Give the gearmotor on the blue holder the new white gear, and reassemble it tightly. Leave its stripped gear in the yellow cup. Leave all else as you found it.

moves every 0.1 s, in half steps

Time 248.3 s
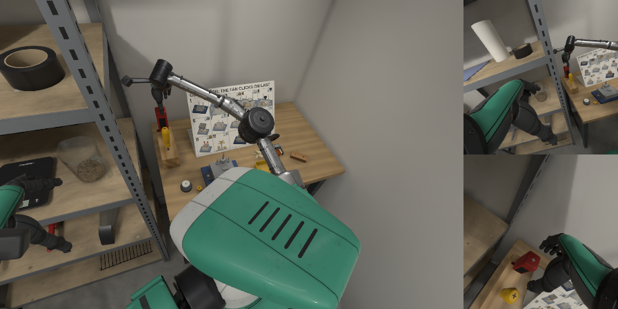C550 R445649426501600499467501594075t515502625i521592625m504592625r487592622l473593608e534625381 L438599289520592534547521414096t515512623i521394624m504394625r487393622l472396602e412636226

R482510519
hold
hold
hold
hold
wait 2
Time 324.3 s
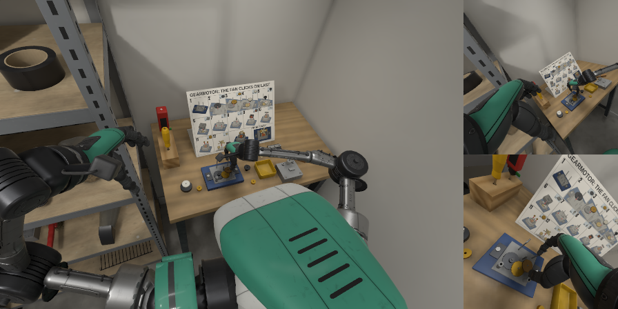C550 R520692391501600499466501594062t521521625i521573625m504623622r486621616l467615595e614644359 L464599318533592521505520402090t515506624i521401625m504400625r488400622l472400605e413636273

R500552500500500503500
R500540500
R501534499500500500500
R500528500
R500518500
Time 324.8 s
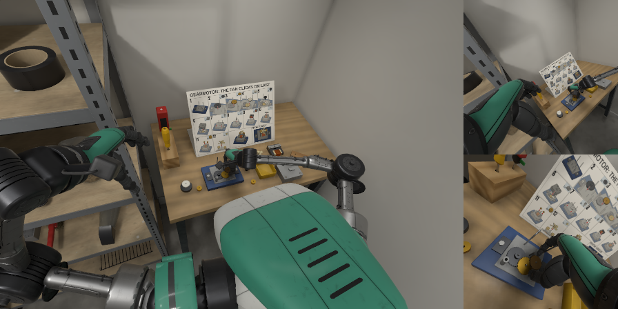C550 R520702391500600499466501594062t521521625i521573625m504623622r486621616l467615595e614648360 L464599318533592521505520402090t515506624i521401625m504400625r488400622l472400605e413636273

hold
hold
Rt500500501
Rt501498500i500495500
R500500500t501501500i501496501
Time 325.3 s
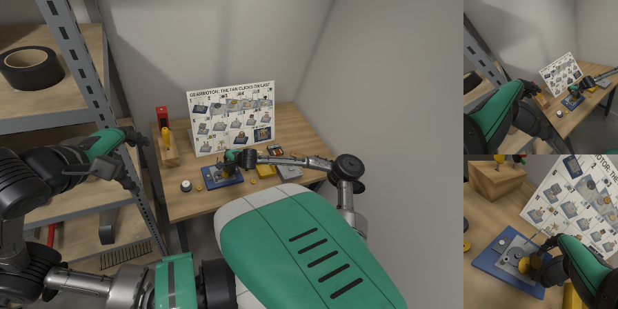C550 R520702391500600499466501594061t521521625i521571625m504623622r486621616l467615595e615649360 L464599318533592521505520402090t515506624i521401625m504400625r488400622l472400605e413636273

Rt501511499i501496500
Rt499509500i501496500
Rt499508500i500496500
Ri500496500
Ri500496500
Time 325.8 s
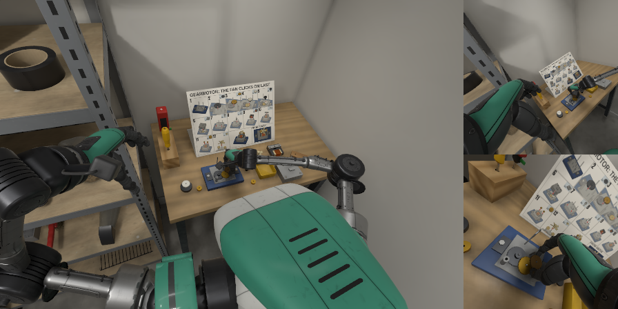C550 R520702391500600499466501594055t520526625i522568626m504623622r486621616l467615595e615649360 L464599318533592521505520402090t515506624i521401625m504400625r488400622l472400605e413636273

Rt502504499
Ri501496500
Rt503504499
Rt504504500i500496500
Rt504504500
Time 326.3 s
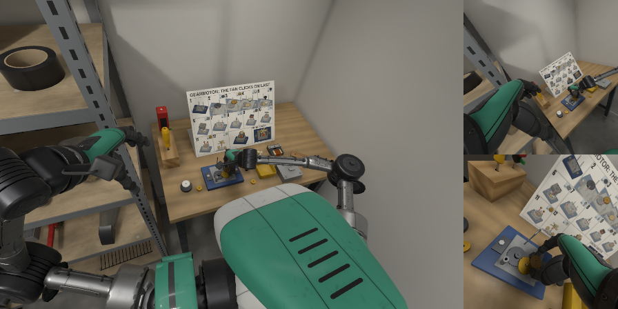C550 R520702391500600499466501594055t521526625i523568627m504623622r486621616l467615595e615649360 L464599318533592521505520402090t515506624i521401625m504400625r488400622l472400605e413636273

Rt504504500
hold
R499496499t504505499
R499488499
R497478500t503505499
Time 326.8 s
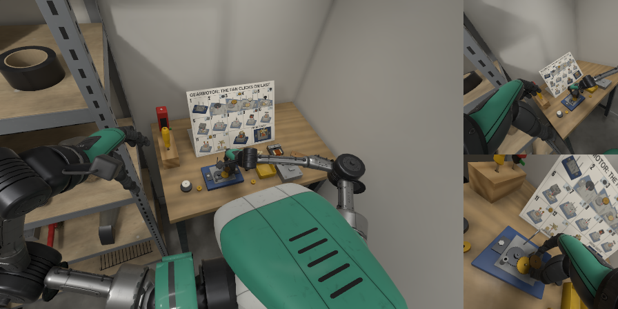C550 R521701391500600499466501594055t522526626i523568627m504623622r486621616l467615595e615648360 L464599318533592521505520402090t515506624i521401625m504400625r488400622l472400605e413636273

R499472501t501505499i500496499
R500466500t499504499
R500460500t496504499
R500446500t495504499e499474499
R500436500t495505499e497466497
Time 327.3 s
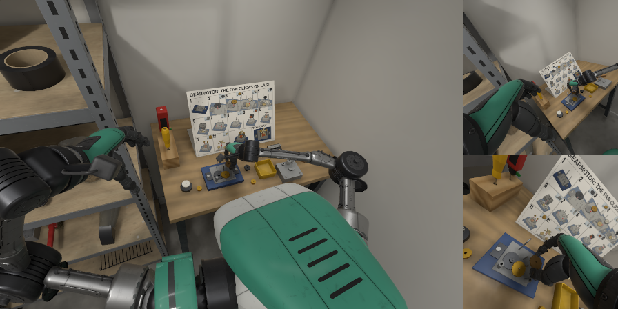C550 R520690391500600499466501594054t519526625i523568627m504623622r486621616l467615595e614645359 L464599318533592521505520402090t515506624i521401625m504400625r488400622l472400605e413636273

R500436500t498504499
R500444500t502504500i499496500
R500466497
R500486500
R500498500
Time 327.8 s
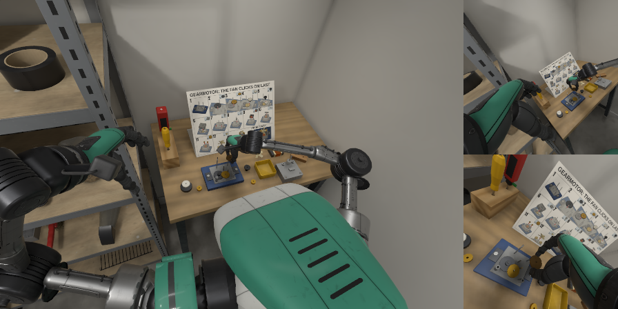C550 R520680391500600499466501594054t520526626i523568628m504623622r486621616l467615595e614640359 L464599318533592521505520402090t515506624i521401625m504400625r488400622l472400605e413636273

hold
hold
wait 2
R529498506503510500500
R560498510504520502500
R590498515507530505500e565500473
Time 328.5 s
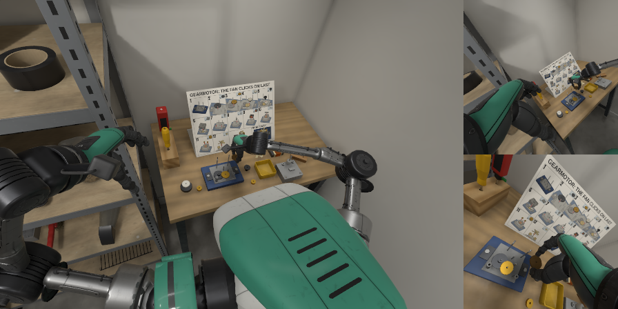C550 R528680393499600501474498597054t520526626i523568628m504623622r486621616l467615595e618640357 L464599318533592521505520402090t515506624i521401625m504400625r488400622l472400605e413635273

R605498518507536505500
R612496519508538503500
R610498519508538503500
R604502519507540502500
R596510516507538502500e550508463
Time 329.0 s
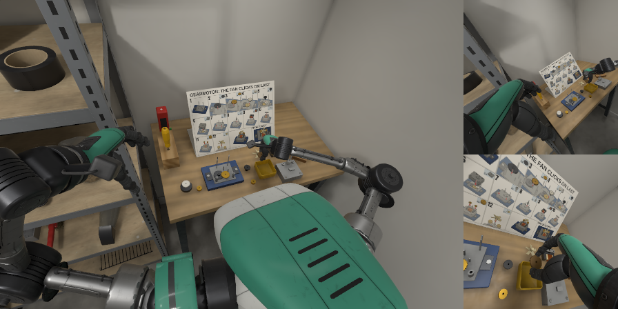C550 R556680398497600509509491599054t520526626i523568628m504623622r486621616l467615595e636642347 L464599318533592521505520402090t515506624i521401625m504400625r488400622l472400605e413636273

R570534512506526500500e538514471
R543560509503512500500e525522480
R520568504e515522489
R507556502
R500532500
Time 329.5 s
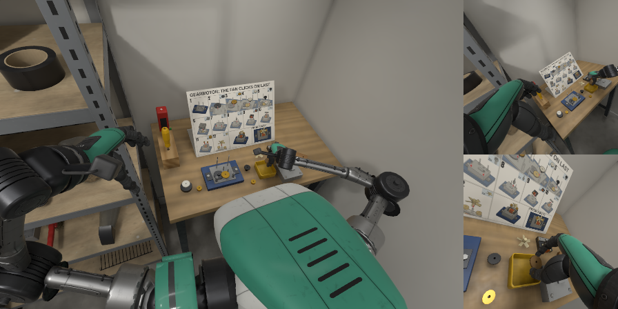C550 R564693399498599512517489598054t520526626i523568628m504623622r486621616l467615595e643647342 L464599318533592521505520402090t515506624i521401625m504400625r488400622l472400605e413636273

hold
hold
hold
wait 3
R499520499500502500500
R500540497
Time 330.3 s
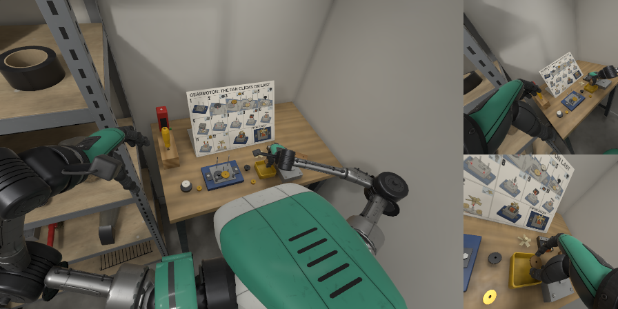C550 R564695399498599512517489598054t520526626i523568628m504623622r486621616l467615595e642648343 L464599318533592521505520402090t515506624i521401625m504400625r488400622l472400605e413636273

R501550499
R500546500
R499538501
R499526501
R500514500
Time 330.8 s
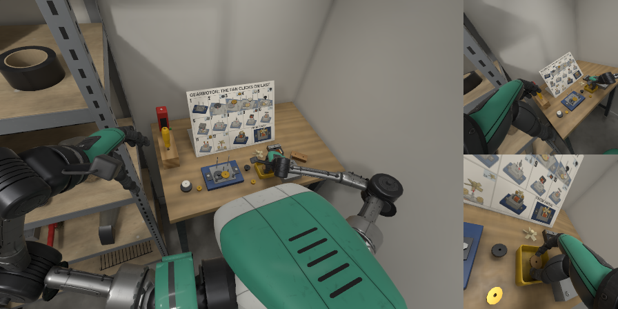C550 R564706399498599511518489598054t520526626i523568628m504623622r486621616l467615595e642652343 L464599318533592521505520402090t515506624i521401625m504400625r488400622l472400605e413636273

hold
hold
hold
Rt502489499i500499500
Rt504489499i500499500
Rt506488499i500501500
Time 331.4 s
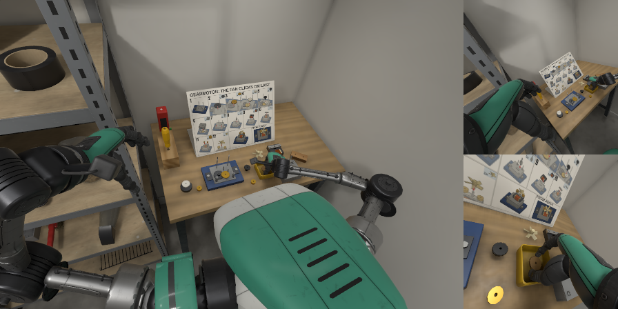C550 R564706399498599512518489598061t522520625i523567628m504623622r486621616l467615595e642652343 L464599318533592521505520402090t515506624i521401625m504400625r488400622l472400605e413636273

Rt501493499i500501500
Rt498498500
R500500500t495502500
Rt496504501
Rt499505500i499502499
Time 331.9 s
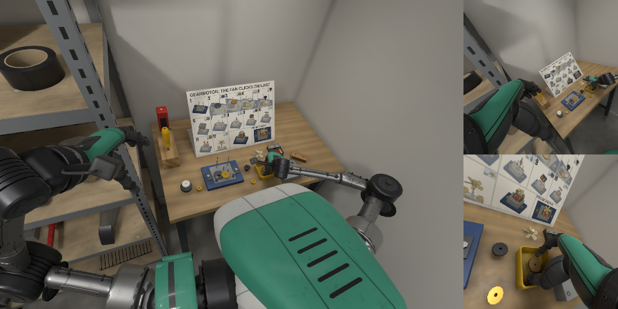C550 R564706399498599512518489598065t521516625i523568628m504623622r486621616l467615595e642652343 L464599318533592521505520402090t515506624i521401625m504400625r488400622l472400605e413636273

Rt500504500i499504500
Rt501504499
Ri499504499
Ri499504499
hold
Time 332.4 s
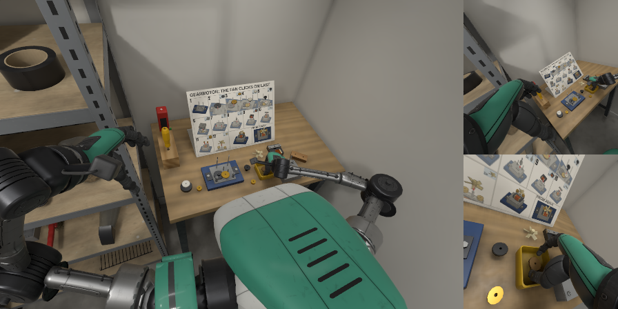C550 R564707399498599512518489598062t521521625i521573627m504623622r486621616l467615595e642652343 L464599318533592521505520402090t515506624i521401625m504400625r488400622l472400605e413636273

Ri500500499
R500494500i500498499
R500476497
R502456496
R502442496e500476497
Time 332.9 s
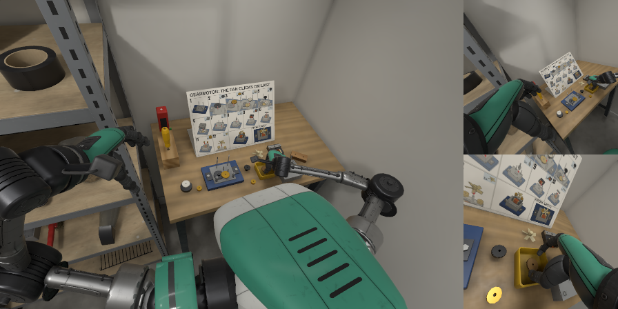C550 R564702399498599512518489598062t521521624i521572626m504623622r486621616l467615595e642651343 L464599318533592521505520402090t515506624i521401625m504400625r488400622l472400605e413636273

R502434496e500472497
R497416497e497470500
R489410494e490472507
R457426485499492499500e468472524
R425454477497484497500e449474539
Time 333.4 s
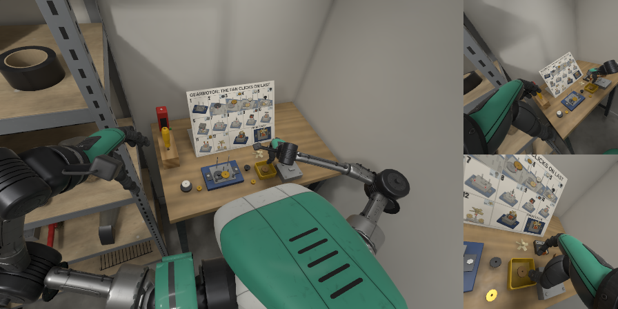C550 R560683397498599512516489598062t521521624i521572626m504623622r486621616l467615595e640643345 L464599318533592521505520402090t515506624i521401625m504400625r488400622l472400605e413636273

R405478473496480498500e437476544
R398492471496478498500
R397498470496478498500
R398502468496478498500
R398500468496480498500e419488533
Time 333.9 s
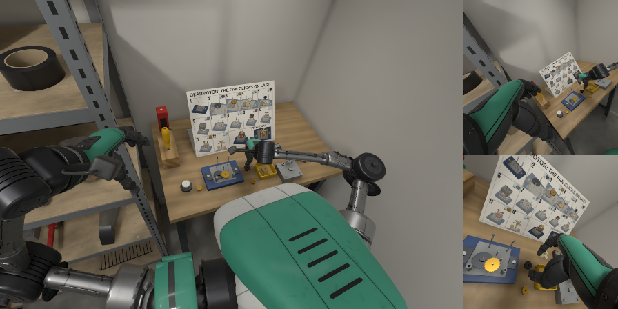C550 R535680390498600507497493600062t521521624i521572626m504623622r486621616l467615595e622639356 L464599318533592521505520402090t515506624i521401625m504400625r488400622l472400605e413636273

R397500470496480498500e415490529
R397498470497478500500e414488521
R397498470497478500500
R398498468497478500500
R398500468496478498500
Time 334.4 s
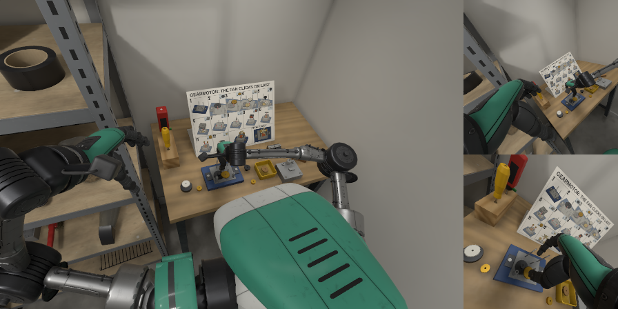C550 R508680382499600504478496598062t521521624i521572626m504623622r486621616l467615595e599637362 L464599318533592521505520402090t515506624i521401625m504400625r488400622l472400605e413635273

R398500468497480500500
R398500468497480500500e412498496
R399504470496478498500e416496490
R405514473496478498500e421504488
R434542481499486501500e448522493
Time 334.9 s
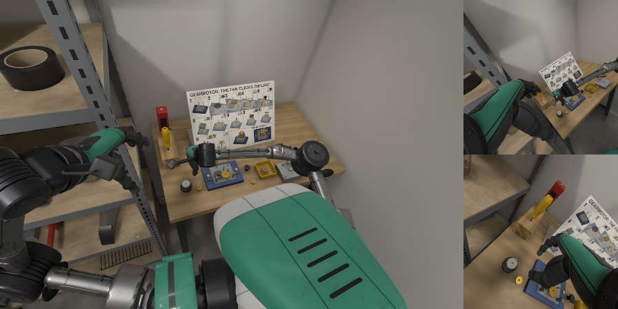C550 R482681374501600500460501592062t521521624i521572626m504623622r486621616l467615595e577637360 L464599318533592521505520402090t515506624i521401625m504400625r488400622l472400605e413636273

R464566490e472532499
R489566497e491530502
R499552499e500524503
R503528500500500500500e501512501
hold
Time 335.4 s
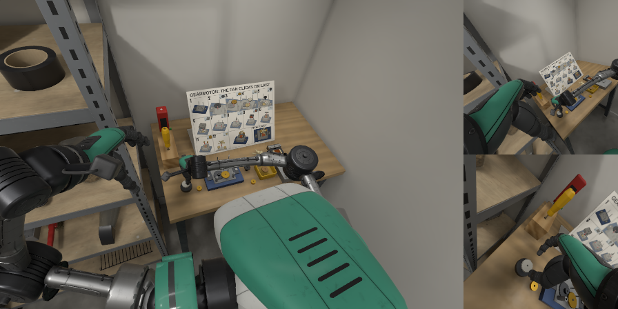C550 R477695373500600500458500591062t521521624i521572626m504623622r486621616l467615595e573643360 L464599318533592521505520402090t515506624i521401625m504400625r488400622l472400605e413635273

hold
hold
hold
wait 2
R500518500
R499536499
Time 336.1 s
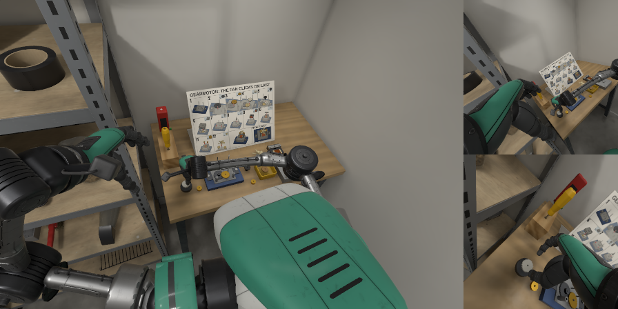C550 R477696373500600500458500591062t521521624i521572626m504623622r486621616l467615595e573644360 L464599318533592521505520402090t515506624i521401625m504400625r488400622l472400605e413636273

R499542499
R499534499
R500528500
R501524499
R501514499
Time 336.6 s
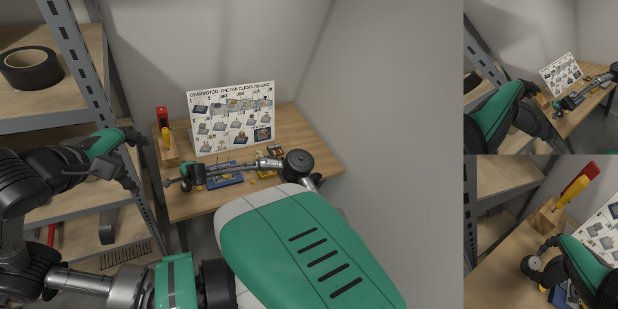C550 R477705373501600500458501591062t521521624i521572626m504623622r486621616l467615595e572649361 L464599318533592521505520402090t515506624i521401625m504400625r488400622l472400605e413636273

hold
R500500500
hold
Rt500506500i500494500
Ri501496500
Ri501496500
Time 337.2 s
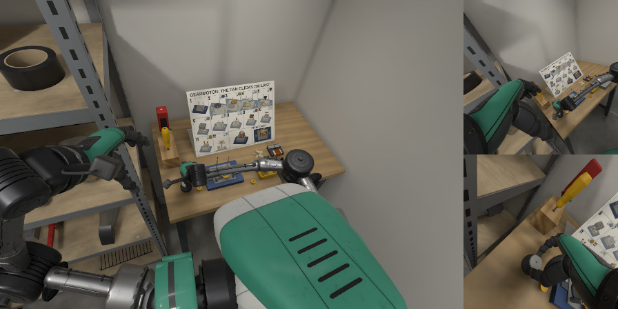C550 R477705373501600500458500591056t521525625i522569626m504623622r486621616l467615595e572649361 L464599318533592521505520402090t515506624i521401625m504400625r488400622l472400605e413636273

Ri501496500
Rt499504500
Ri501496500
Rt499506500i501496500
Ri500496500
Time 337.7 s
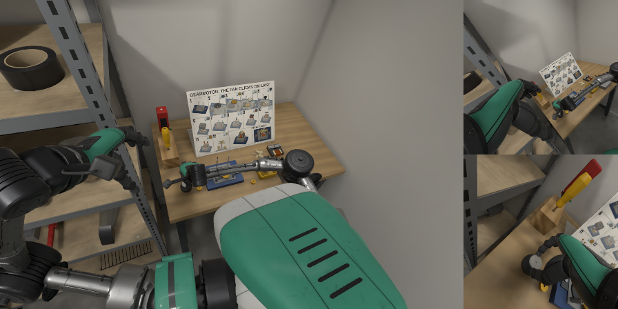C550 R477705373501600500458500591055t520526625i523568627m504623622r486621616l467615595e572649361 L464599318533592521505520402090t515506624i521401625m504400625r488400622l472400605e413636273

Rt500507499
Rt501508498
hold
hold
R500492500
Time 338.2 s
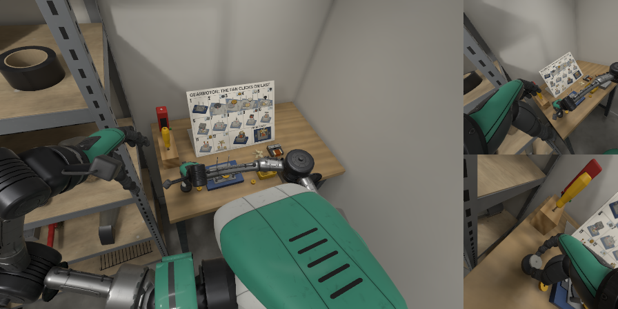C550 R477705373501600500458500591054t520527625i523568627m504623622r486621616l467615595e572649361 L464599318533592521505520402090t515506624i521401625m504400625r488400622l472400605e413636273

R500486500
R499480501
R500480500
R500474500e501480499
R500468500
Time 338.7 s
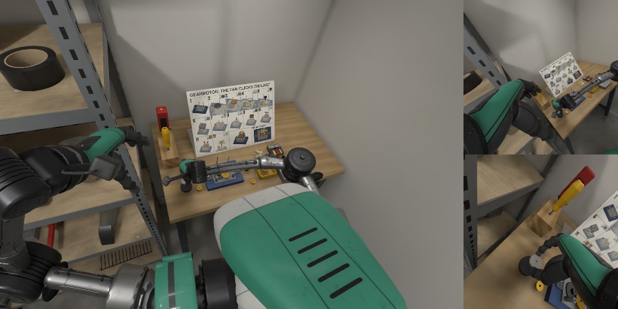C550 R477700373500600500458500591053t520528625i523569627m504623622r486621616l467615595e573646361 L464599318533592521505520402090t515506624i521401625m504400625r488400622l472400605e413636273

R500462500
R501466499499498501500
R501478499
R500492500500500500500
hold
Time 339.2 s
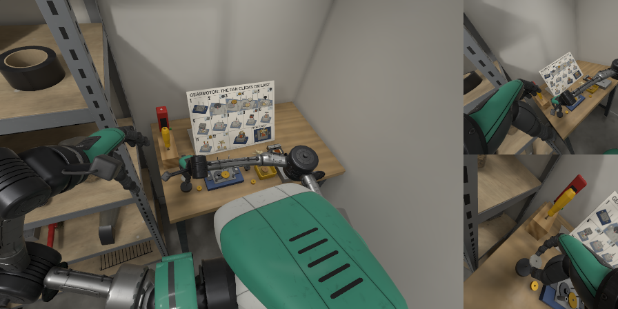C550 R477694373500600499458501591053t520528625i523569627m504623622r486621616l467615595e573643360 L464599318533592521505520402090t515506624i521401625m504400625r488400622l472400605e413636273

hold
hold
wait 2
R501474499
R503446500
R515424505
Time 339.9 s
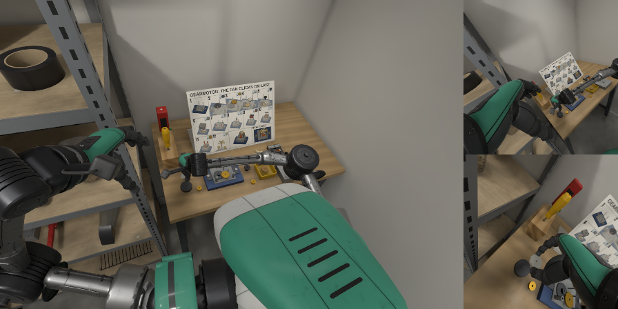C550 R477689373500600500458500591053t520528625i523569627m504623622r486621616l467615595e573641360 L464599318533592521505520402090t515506624i521401625m504400625r488400622l472400605e413635273

R533426513501502501500e531462501
R560448524504502502500
R582476534506504500500
R594496538506504500500
R596500540504504502500
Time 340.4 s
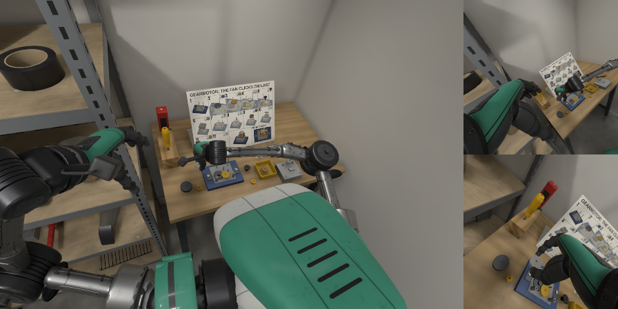C550 R493678379499600503460496592053t520528625i523569627m504623622r486621616l467615595e589637362 L464599318533592521505520402090t515506624i521401625m504400625r488400622l472400605e413636273

R593500540504504502500e595504497
R592500538506504500500
R590500537506504500500
R585504534504504502500
R561514525503504500500
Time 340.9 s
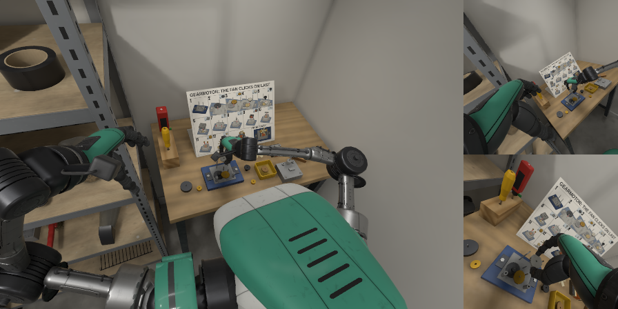C550 R516679389497600508463492593053t520528625i523569627m504623622r486621616l467615595e613640359 L464599318533592521505520402090t515506624i521401625m504400625r488400622l472400605e413636273

R535526514
R513522505
hold
hold
R500498500
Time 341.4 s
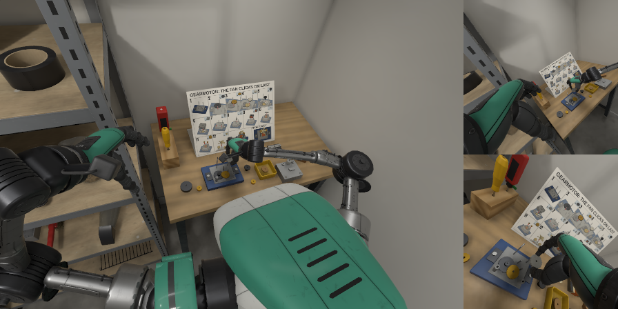C550 R521682391498600508464491593053t520528625i523569627m504623622r486621616l467615595e617642358 L464599318533592521505520402090t515506624i521401625m504400625r488400622l472400605e413636273

hold
hold
hold
R500514500504500502500
R500530500506500503500e507508499
R500542500
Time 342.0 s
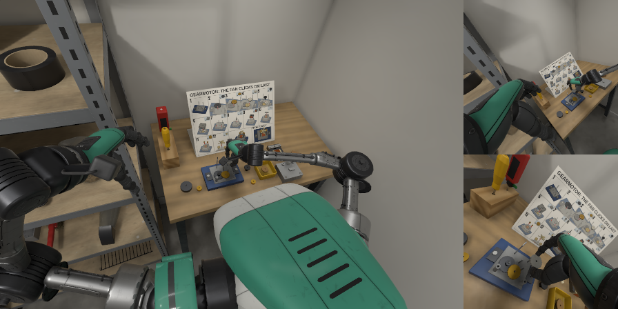C550 R521686391496599511464489593053t520528625i523569627m504623622r486621616l467615595e617643358 L464599318533592521505520402090t515506624i521401625m504400625r488400622l472400605e413636273

R501544501501500501500
R500542500
R501536499
R500522497
hold
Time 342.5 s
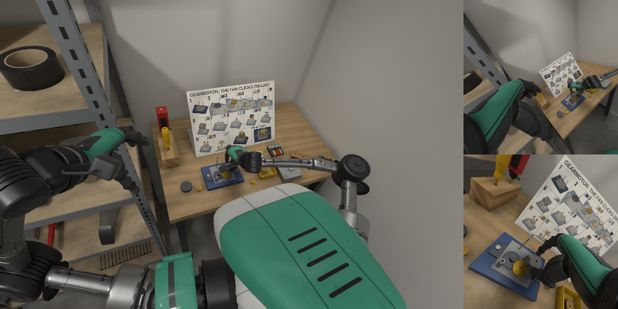C550 R521695391496599511464488593053t520528625i523569627m504623622r486621616l467615595e618647358 L464599318533592521505520402090t515506624i521401625m504400625r488400622l472400605e413636273

hold
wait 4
R500504500
R500508500
R497510500
hold
